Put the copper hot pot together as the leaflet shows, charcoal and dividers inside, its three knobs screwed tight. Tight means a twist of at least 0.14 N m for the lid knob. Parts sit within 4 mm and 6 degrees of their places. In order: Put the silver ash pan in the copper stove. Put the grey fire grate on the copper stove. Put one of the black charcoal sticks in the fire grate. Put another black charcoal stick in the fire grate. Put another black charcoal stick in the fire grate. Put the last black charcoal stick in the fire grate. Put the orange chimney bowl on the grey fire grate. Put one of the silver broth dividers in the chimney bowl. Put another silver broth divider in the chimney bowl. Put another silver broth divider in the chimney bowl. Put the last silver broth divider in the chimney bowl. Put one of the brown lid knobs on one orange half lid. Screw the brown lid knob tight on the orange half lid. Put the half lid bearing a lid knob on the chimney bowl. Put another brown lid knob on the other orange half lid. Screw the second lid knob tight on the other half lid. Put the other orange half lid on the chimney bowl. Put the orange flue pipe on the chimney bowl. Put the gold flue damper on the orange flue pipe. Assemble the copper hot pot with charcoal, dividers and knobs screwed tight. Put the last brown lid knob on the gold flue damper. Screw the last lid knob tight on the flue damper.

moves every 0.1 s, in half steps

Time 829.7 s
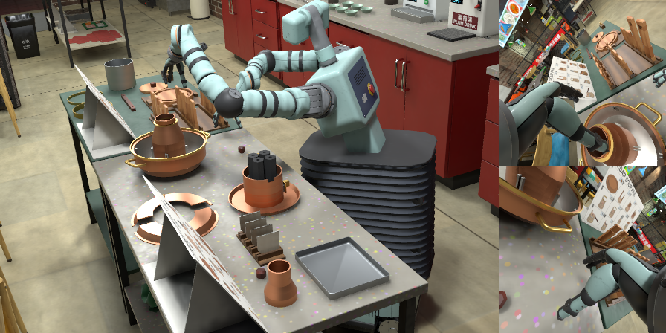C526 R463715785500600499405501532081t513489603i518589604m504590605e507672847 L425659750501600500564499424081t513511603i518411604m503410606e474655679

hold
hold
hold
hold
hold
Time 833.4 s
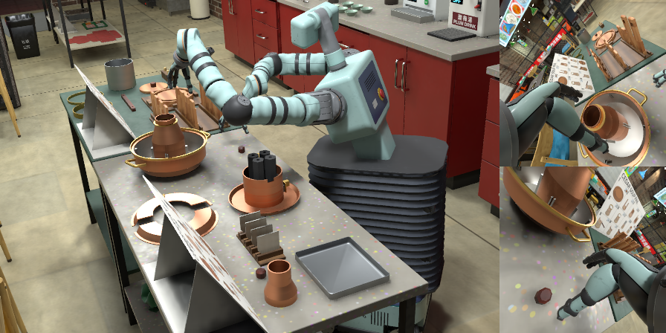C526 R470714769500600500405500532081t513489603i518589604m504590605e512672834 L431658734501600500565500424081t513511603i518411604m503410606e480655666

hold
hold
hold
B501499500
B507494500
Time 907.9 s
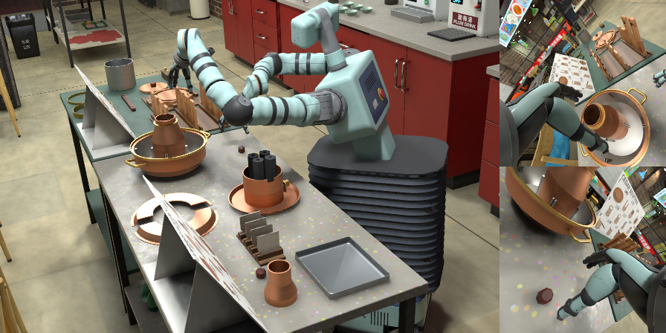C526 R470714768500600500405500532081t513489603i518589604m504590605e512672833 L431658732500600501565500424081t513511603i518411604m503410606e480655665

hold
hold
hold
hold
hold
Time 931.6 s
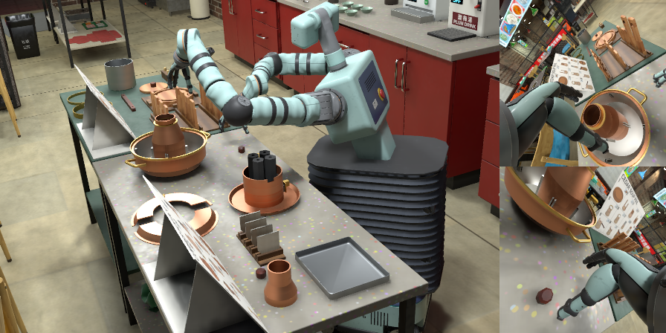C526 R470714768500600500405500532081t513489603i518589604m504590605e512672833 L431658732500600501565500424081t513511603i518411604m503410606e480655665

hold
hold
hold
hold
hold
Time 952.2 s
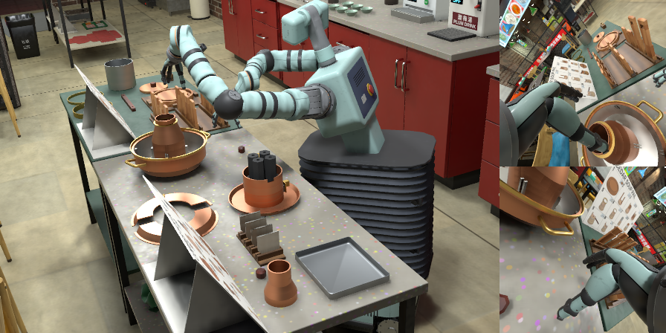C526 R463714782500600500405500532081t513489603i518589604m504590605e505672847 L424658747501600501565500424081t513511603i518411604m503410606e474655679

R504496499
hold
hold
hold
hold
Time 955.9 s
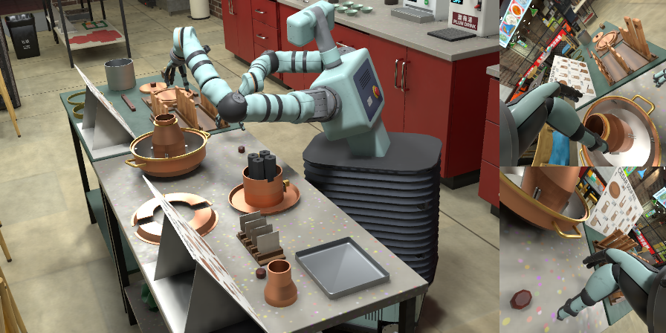C526 R465714779500600500405500532081t513489603i518589604m504590605e509673842 L427658744501600501564500423081t513511603i518411604m503410606e476655674

B517482501
hold
hold
hold
hold
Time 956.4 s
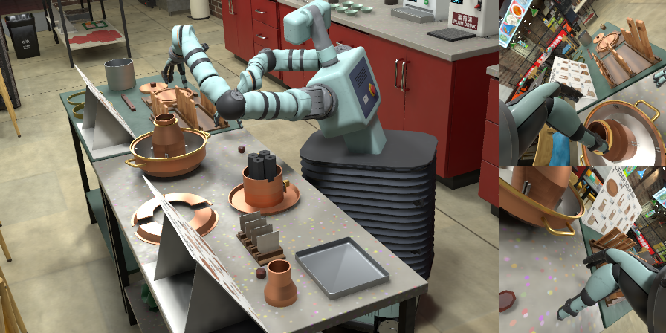C526 R465714781500600500405500532081t513489603i518589604m504590605e506672847 L426658746500600501565501424081t513511603i518411604m503410606e475655679

hold
hold
hold
hold
hold
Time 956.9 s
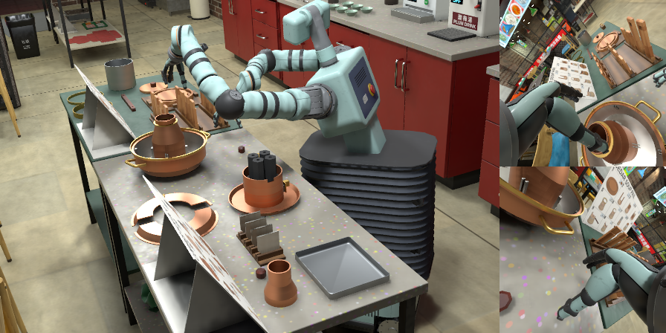C526 R464714782500600500405500532081t513489603i518589604m504590605e507672847 L425658747500600501564500424081t513511603i518411604m503410606e474655679

hold
hold
hold
hold
hold
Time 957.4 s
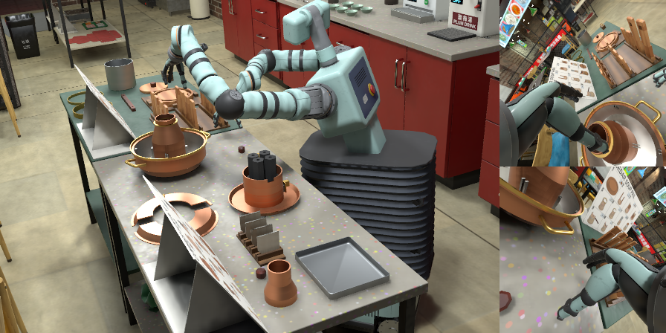C526 R464714783500600500405500532081t513489603i518589604m504590605e507672847 L425658747501600501564500424081t513511603i518411604m503410606e474655679

hold
hold
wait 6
B499502500
B492509500
B482519500
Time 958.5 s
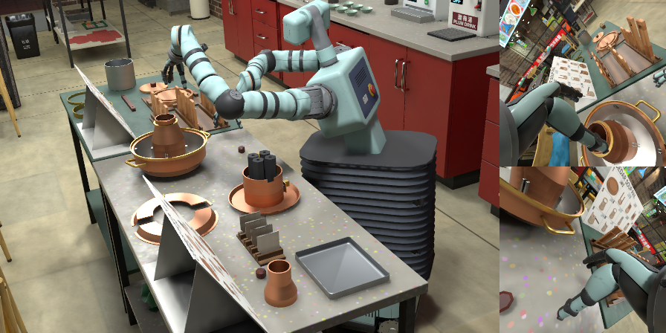C526 R464715781500600499405501532081t513489603i518589604m504590605e507672845 L425659746501600500564499424081t513511603i518411604m503410606e475655677

B477525500
B479523501
B487514501
hold
hold
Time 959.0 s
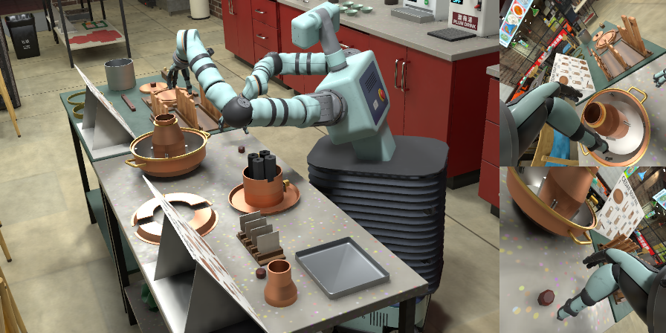C526 R469714768500600501405500532081t513489603i518589604m504590605e512673834 L431658732500600501565501424081t513511603i518411604m503410606e479655666

hold
hold
hold
hold
hold
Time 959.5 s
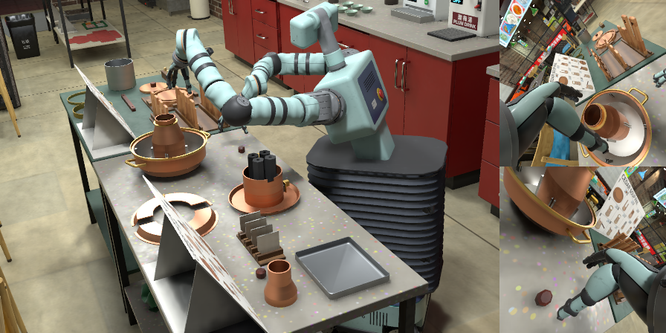C526 R469714768500600500405500532081t513489603i518589604m504590605e511672833 L430658733500600501565500424081t513511603i518411604m503410606e479655665

hold
hold
hold
hold
hold
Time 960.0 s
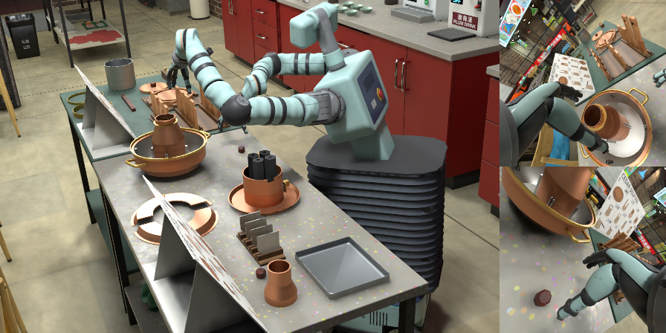C526 R469714769500600500405500532081t513489603i518589604m504590605e511672834 L430658733501600501565500424081t513511603i518411604m503410606e479655665

B501499500
B506493500
B515483500
B523475500
B524474500
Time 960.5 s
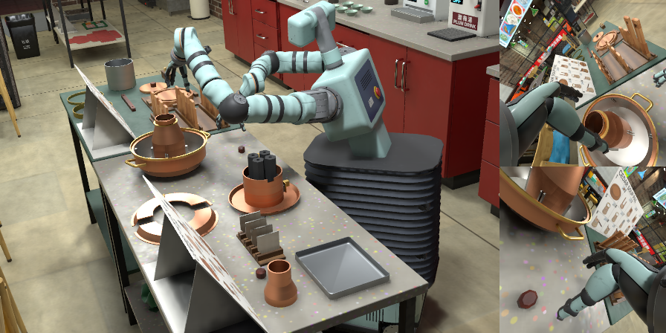C526 R467714774500600500405500532081t513489603i518589604m504590605e508673843 L428658738500600501565501424081t513511603i518411604m503410606e476655675

B517481499
hold
hold
hold
hold
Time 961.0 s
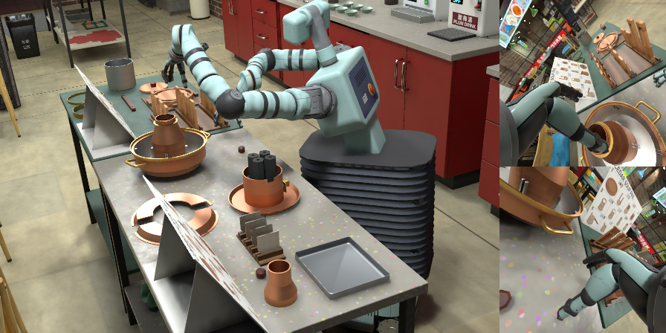C526 R464713782500600500405500532081t513489603i518589604m504590605e506672848 L426658747500600501565501424081t513511603i518411604m503410606e474655680

hold
hold
hold
hold
hold
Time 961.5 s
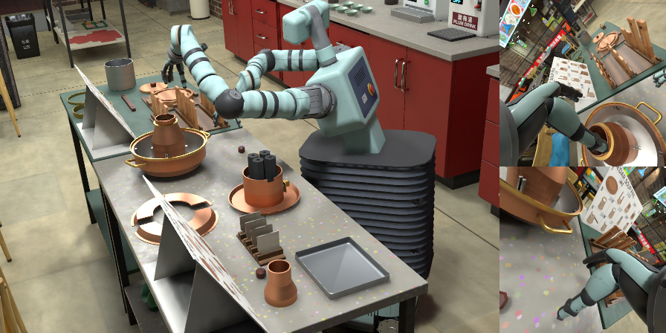C526 R464714783500600500405500532081t513489603i518589604m504590605e506672848 L425658748501600501564500424081t513511603i518411604m503410606e474655680

hold
hold
hold
hold
hold
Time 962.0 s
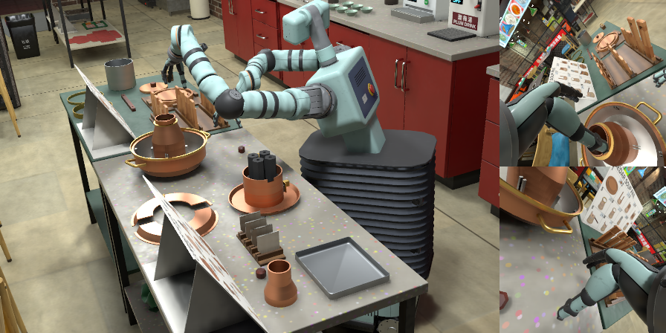C526 R464714783500600500405500532081t513489603i518589604m504590605e506672848 L425658748501600501564500424081t513511603i518411604m503410606e474655680

hold
hold
hold
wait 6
B494506500
B483515500
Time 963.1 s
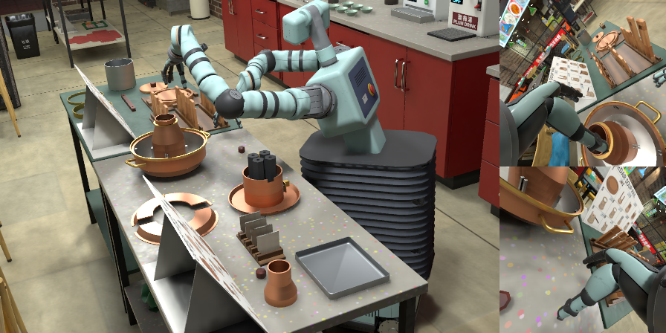C526 R464715782500600499405501532081t513489603i518589604m504590605e507672847 L425659747501600500564499424081t513511603i518411604m503410606e475655679

B475523501
B473524501
B479518501
hold
hold
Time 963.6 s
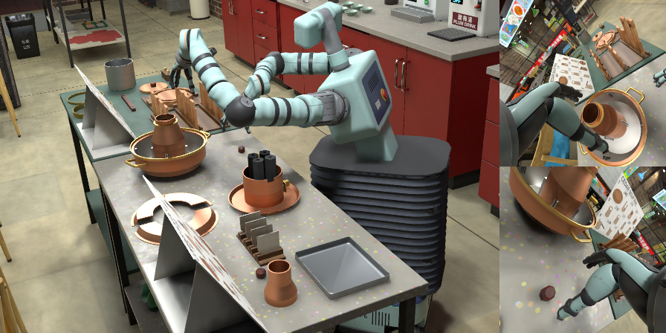C526 R471714768500600501405500532081t513489603i518589604m504590605e513672834 L432658732500600501565501424081t513511603i518411604m503410606e481655666

hold
hold
hold
hold
hold
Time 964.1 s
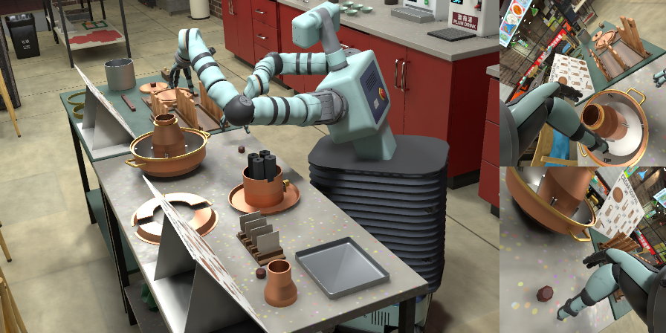C526 R471714768500600500405500532081t513489603i518589604m504590605e513672834 L432658733500600501565500424081t513511603i518411604m503410606e481655665

hold
hold
hold
hold
hold
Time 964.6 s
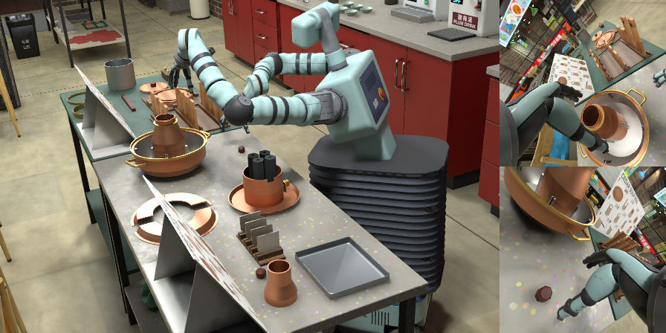C526 R470714769500600500405500532081t513489603i518589604m504590605e513672834 L432658733500600501565500424081t513511603i518411604m503410606e481655666

hold
B504497500
B513488499
B522479498
B526477498
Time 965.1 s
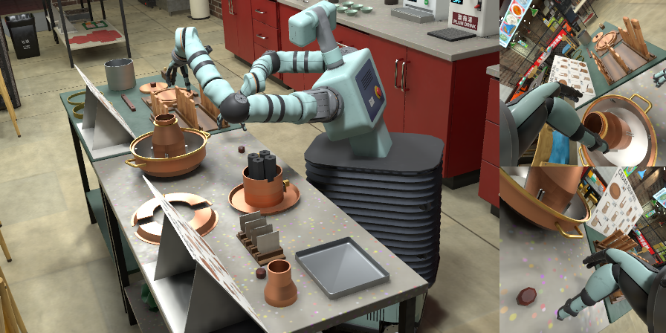C526 R467714778500600500405500532081t513489603i518589604m504590605e510673841 L428658742501600501564500424081t513511603i518411604m503410606e477655673

B522481499
B511490499
hold
hold
hold
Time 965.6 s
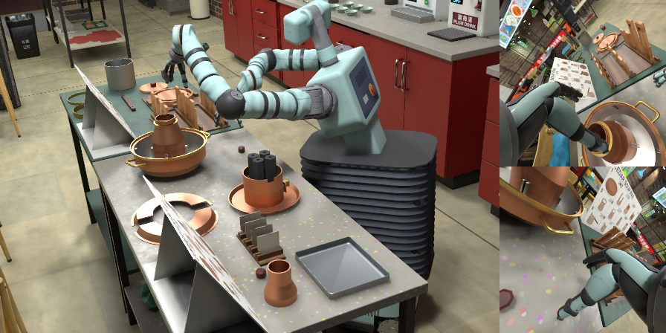C526 R465713782500600500405500532081t513489603i518589604m504590605e507672848 L426658747500600501564501423081t513511603i518411604m503410606e475655679

hold
hold
hold
hold
hold
